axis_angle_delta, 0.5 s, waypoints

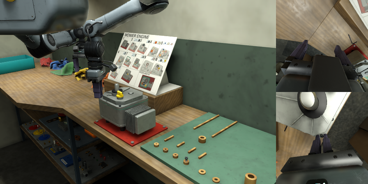R 376 33 145, -1 1 -100, -99 -12 0, 13. L 590 229 193, 0 0 -100, 0 -100 0, 94. Base. Camera -512 -499 521, 88 34 -34, 34 -94 -4

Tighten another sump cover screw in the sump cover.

right position: -0.7 -0.4 0.0; rotation: 0.00 0.00 1.00 45.4; gripper: 0.7
left position: 0.0 0.0 0.0
base: 0.0 0.0 0.0
